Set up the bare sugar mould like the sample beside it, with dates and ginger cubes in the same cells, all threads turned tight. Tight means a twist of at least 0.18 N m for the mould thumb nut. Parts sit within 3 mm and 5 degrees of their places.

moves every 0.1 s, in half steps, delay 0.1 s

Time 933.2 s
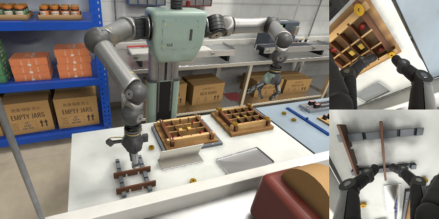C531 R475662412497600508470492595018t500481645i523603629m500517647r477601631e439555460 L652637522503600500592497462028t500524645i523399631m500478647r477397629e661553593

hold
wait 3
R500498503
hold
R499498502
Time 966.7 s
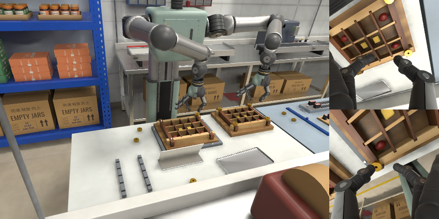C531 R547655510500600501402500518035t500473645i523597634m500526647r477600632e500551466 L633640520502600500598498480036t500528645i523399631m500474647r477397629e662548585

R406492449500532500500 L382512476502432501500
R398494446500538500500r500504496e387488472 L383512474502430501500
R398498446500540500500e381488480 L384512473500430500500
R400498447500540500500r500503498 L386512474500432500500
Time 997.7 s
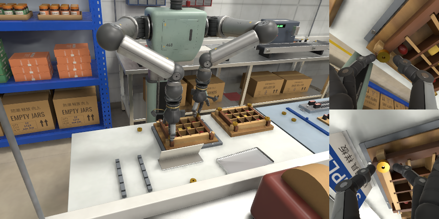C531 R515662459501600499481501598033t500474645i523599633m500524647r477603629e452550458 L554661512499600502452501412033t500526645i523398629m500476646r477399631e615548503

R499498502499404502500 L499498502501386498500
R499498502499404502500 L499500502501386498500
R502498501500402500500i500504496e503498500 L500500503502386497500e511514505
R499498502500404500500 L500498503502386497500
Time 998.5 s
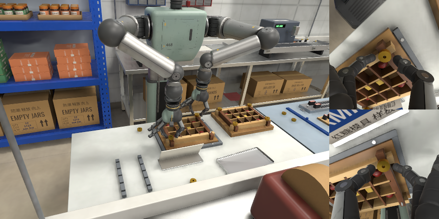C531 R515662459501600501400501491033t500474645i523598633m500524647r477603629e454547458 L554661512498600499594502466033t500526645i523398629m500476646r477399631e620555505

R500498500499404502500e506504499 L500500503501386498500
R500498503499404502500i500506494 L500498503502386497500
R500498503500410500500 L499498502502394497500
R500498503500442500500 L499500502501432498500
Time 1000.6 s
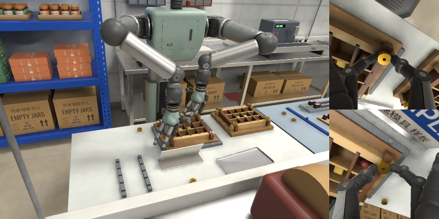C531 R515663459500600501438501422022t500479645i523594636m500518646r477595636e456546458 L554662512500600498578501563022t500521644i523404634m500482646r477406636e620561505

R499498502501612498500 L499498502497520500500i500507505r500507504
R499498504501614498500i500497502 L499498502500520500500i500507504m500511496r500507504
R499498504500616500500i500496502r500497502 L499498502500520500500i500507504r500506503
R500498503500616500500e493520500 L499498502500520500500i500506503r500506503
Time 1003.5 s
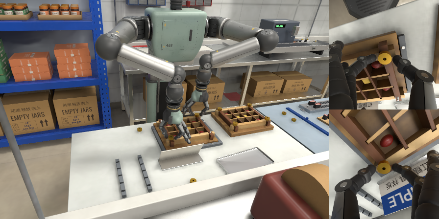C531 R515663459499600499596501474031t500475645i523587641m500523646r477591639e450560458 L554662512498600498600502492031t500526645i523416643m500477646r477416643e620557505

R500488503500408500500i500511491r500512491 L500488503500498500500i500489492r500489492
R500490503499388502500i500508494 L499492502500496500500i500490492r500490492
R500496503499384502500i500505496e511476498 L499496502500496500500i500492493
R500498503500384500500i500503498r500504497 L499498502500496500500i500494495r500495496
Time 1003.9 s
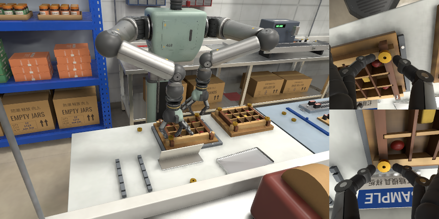C531 R515662459499600499591501541032t500474645i523601631m500524646r477599633e450557458 L554661512498600498600502494032t500526645i523402633m500476646r477401632e620556505

R499498502500384500500r500503497 L500500503498496499500
R498500503499384502500e510480500 Lr500499499
R499498502497384500500 L499498502500498500500
R499498502500384500500i500501499e512474501 L499498502500496500500
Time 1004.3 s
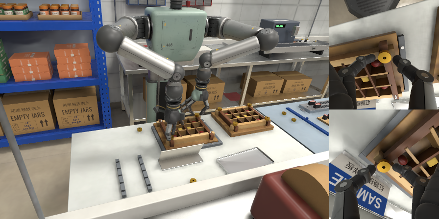C531 R515662459500600499526501596032t500474645i523602630m500524646r477602630e452552458 L554661512499600498600501497033t500526645i523397629m500476646r477398630e620556505

R499498502500384500500 L500498503500496500500r500497497
R499498502499384502500 L500500503500496500500
R499498502499386502500 L499500502500496500500
R500498500500386500500e504494501 L499498502500496500500
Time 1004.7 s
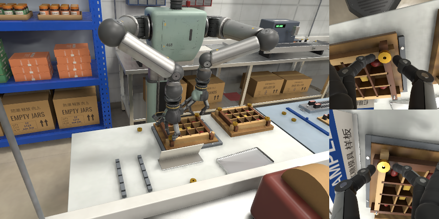C531 R515662459501600499442501581032t500474645i523601630m500524646r477603629e454546458 L554661512499600498600501500033t500526645i523397629m500476646r477400631e620557505

R499498502500386500500e500502500 L500498503500496500500r500497497
R499498502499384502500e498508499 L500498503500496500500
R500498500499382502500
R502500501500386500500e498506499 L499500502500498500500
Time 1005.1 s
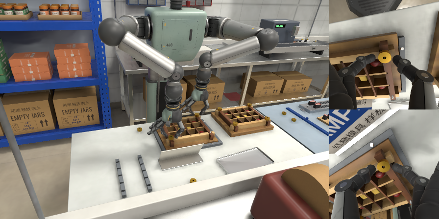C531 R515662459501600500400501507032t500474645i523601630m500524646r477603629e454546458 L554661512499600498600502503033t500526645i523397629m500476646r477399631e620557505

R502498501500386500500e498508499 L500500500500496500500
R499498502499384502500e501508498 L499500502500496500500
R500498503499392502500 L500498503500496500500
R500500503500432500500
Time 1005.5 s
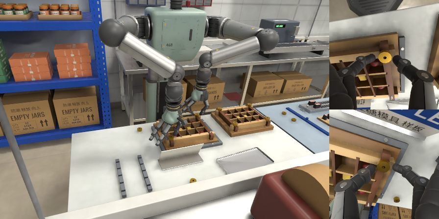C531 R515662459500600501430501429032t500474645i523601630m500524646r477603629e454547458 L554661512499600498600502505033t500526645i523397629m500476646r477400631e620557505

R500498503
hold
R499498502500500500500
hold
hold
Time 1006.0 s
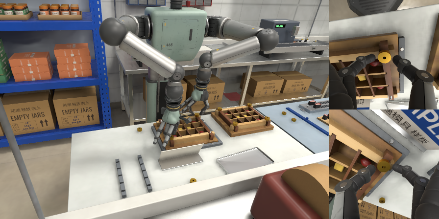C531 R515662459500600501446501416032t500474645i523601630m500524646r477603629e455546458 L554661512499600498600502506033t500526645i523397629m500476646r477400631e620557505

R500504503500508500500 L499506502500502500500
R500510503500514500500t500502500 L499510502500504500500t500499500m500501500r500498498
R499508502500510500500t500505500m500496500 L499508502t500495500m500504500
Rt500508500m500492500 Lt500492500m500508500
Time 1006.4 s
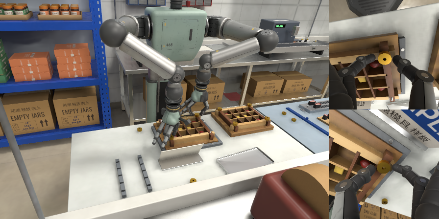C531 R515664459500600501440501420031t500475645i523601630m500524646r477603629e455547458 L554662512499600498600502504032t500526645i523397629m500476646r477400631e620558505

Rt500505500m500491500 Lt500498500m500504500
Rt500499500m500496501 Lt500494498i500502502m500509497r500498498
Rt500506498i500501499m500493498r500499501 Lt500484494i500505505m500522490r500501501
Rt500517493i500498501m500477489r500495504 Lt500474488i500506505m500535480r500504503
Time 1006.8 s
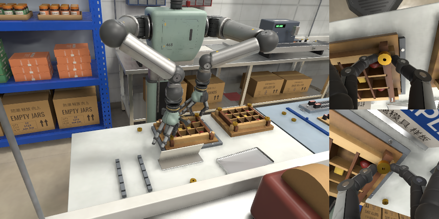C531 R515664459500600501440501420024t500477645i523601630m500519647r477603629e455547458 L554662512499600498600502504022t500522645i523398630m500482646r477401632e620558505

Rt500528487i500495504m500464479r500494505 Lt500473487i500507505m500536479r500506504
R500498503500508500500t500530485i500493505m500462476r500494505 L499498502499506502500t500472486i500506505m500537478r500506505
R500498503498538499500i500495504m500462477r500494505 L499496502499530502500i500507505r500507505
R499498502498570499500i500497502r500494505 L499496502499558502500i500507504r500507504e500486497
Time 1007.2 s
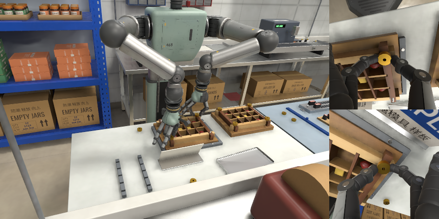C531 R515664459500600501435501424019t500480644i523592638m500517646r477597634e455547458 L554663512498600498600502499019t500520644i523405636m500483645r477407637e620558505

R499496502500584500500t500528486i500499501r500493505 L499498502497572500500i500506504r500506504
R499496502501588498500i500499501r500493504 L499496502499572502500i500507504r500505503
R499498502501588498500i500498501m500461476r500494504 L499496502499572502500t500473487i500507504r500506503
R499496502500588500500r500493504 L499496502499574502500r500503502
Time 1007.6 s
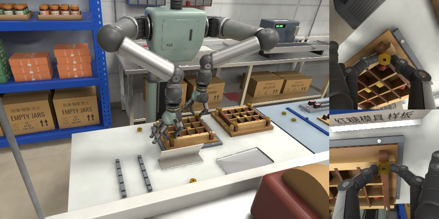C531 R515664459501600501403501477019t500480644i523590639m500517646r477588640e452552458 L554663512498600499586502449019t500520644i523414641m500483645r477414642e620556505

R499496502500588500500r500493504e496514499 L499496502499574502500i500504502r500503501e494486498
R499498502498586499500r500496502 L499496502499572502500i500504502r500503501
R499496502498588499500r500497501 L499496502499574502500r500502501
R500496503501588498500 L499496502499574502500i500503501r500503501
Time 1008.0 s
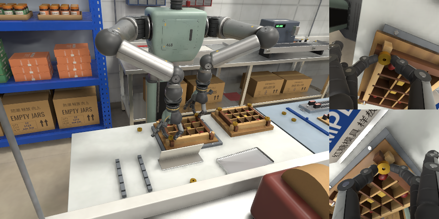C531 R515664459501600500409501542019t500480644i523584643m500517646r477582643e450555458 L554663512498600501546501411019t500520644i523420644m500483645r477419644e619554504

R500498503501586498500r500497501 L499496502498572503500e494482498
R499496504500584500500 L499496502498570503500
R498496503500572500500e500506500 L499496502499562502500
R498498503498556499500 L499496502500552500500
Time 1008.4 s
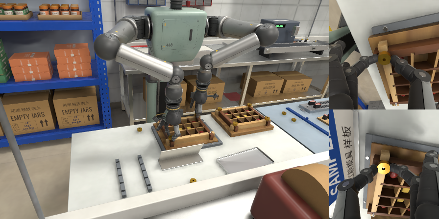C531 R515664459501600500453501588019t500480644i523583643m500517646r477579644e449559458 L554663512498600501493501400019t500520644i523422645m500483645r477422645e617551504

R498496503498550499500 L499496502497548500500
R499496502500548500500 L499496502497548500500
R499496502500548500500 L499496502499548502500
R499496502500546500500 L499496502500544500500
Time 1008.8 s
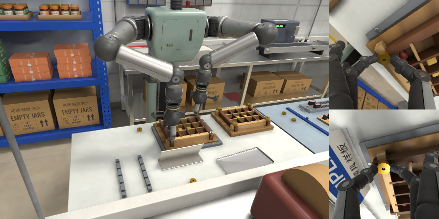C531 R515664459501600499489501599019t500480644i523583643m500517646r477579644e448561458 L554663512499600502457501409019t500520644i523422645m500483645r477422645e616550503

R499496502500534500500 L499496502500532500500
R499496502498522499500 L497496500499522502500
R499496502498518499500 L497496500499518502500
R499498502500496500500 L500498503500496500500
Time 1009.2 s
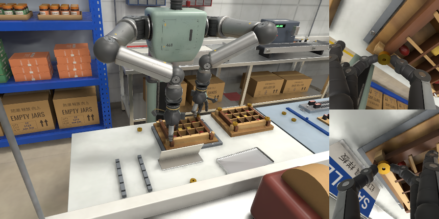C531 R515664459501600499512501599019t500480644i523583643m500517646r477579644e448563459 L554663512499600502438501421019t500519644i523422645m500483645r477422645e615549503

hold
hold
hold
hold
L499498502500518500500
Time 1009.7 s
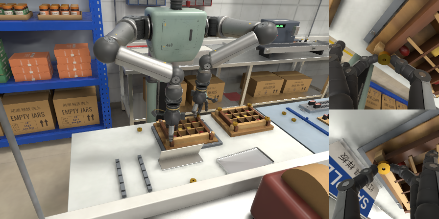C531 R515664459501600499509500600019t500480644i523583643m500517646r477579644e448563459 L554663512499600502441502419019t500520644i523422645m500483645r477422645e615549503

L499498502500538500500
L499498502499546502500
L499498502499544502500
L499498502500492500500
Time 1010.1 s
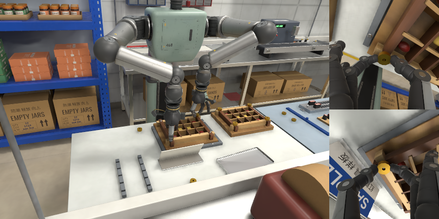C531 R515664459501600499509501600019t500480644i523583643m500517646r477579644e448563459 L554663512500600503422502438019t500519644i523422645m500483645r477422645e614548502

R499498502
hold
hold
hold
R500498503500510500500 L500500503500512500500
